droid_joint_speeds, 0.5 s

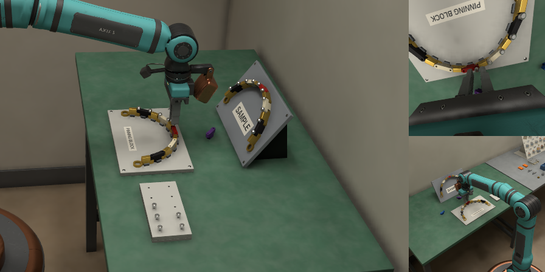R joints -15 1 103 0 75 -1, 645 158 63, 0 0 -100, -28 96 0, 17. Camera 738 -1436 1027, 0 84 -54, 99 6 9

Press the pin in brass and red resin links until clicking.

[0.00, 0.00, 0.00, 0.00, 0.00, 0.00, 1.00]
